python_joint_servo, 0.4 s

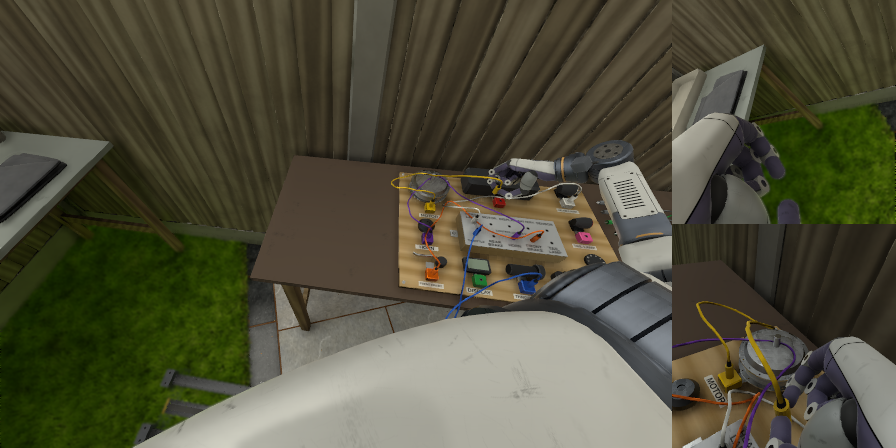R joints -15 59 33 66 105 -77 -41, 397 -613 943, 4 47 -88, 99 10 9, 1, tips 19 35 107, 19 58 108, 7 45 63, -10 43 56, -22 42 51. L joints -19 63 51 125 73 -92 12, 390 469 1136, 0 0 -100, -100 1 0, 10, tips 17 -29 107, 18 -65 108, 6 -43 74, -10 -40 66, -21 -40 59. Torso joints 773. Base. Head -22 55. Camera 117 -27 1474, 53 -22 -82, -38 -93 0
right.servo_j([-0.255, 1.025, 0.568, 1.147, 1.826, -1.338, -0.708])
right.gripper.move(0.001)
right.move_thumb(0.019, 0.035, 0.107)
right.move_index(0.019, 0.058, 0.108)
right.move_middle(0.007, 0.045, 0.063)
right.move_ring(-0.010, 0.043, 0.056)
right.move_little(-0.022, 0.042, 0.051)
left.servo_j([-0.325, 1.093, 0.889, 2.177, 1.281, -1.606, 0.210])
left.gripper.move(0.010)
left.move_thumb(0.017, -0.029, 0.107)
left.move_index(0.018, -0.065, 0.108)
left.move_middle(0.006, -0.043, 0.074)
left.move_ring(-0.010, -0.040, 0.066)
left.move_little(-0.021, -0.040, 0.059)
torso.move(0.773)
base.move(0.000, 0.000, 0.000)
head.move(-0.387, 0.959)

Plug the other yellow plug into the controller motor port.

right.servo_j([-0.144, 1.014, 0.493, 0.797, 1.900, -1.503, -0.769])
right.gripper.move(0.000)
right.move_thumb(0.019, 0.053, 0.095)
right.move_index(0.022, 0.039, 0.094)
right.move_middle(0.007, 0.046, 0.061)
right.move_ring(-0.010, 0.044, 0.055)
right.move_little(-0.022, 0.043, 0.050)
left.servo_j([-0.326, 1.094, 0.889, 2.176, 1.281, -1.606, 0.209])
left.move_index(0.017, -0.064, 0.108)
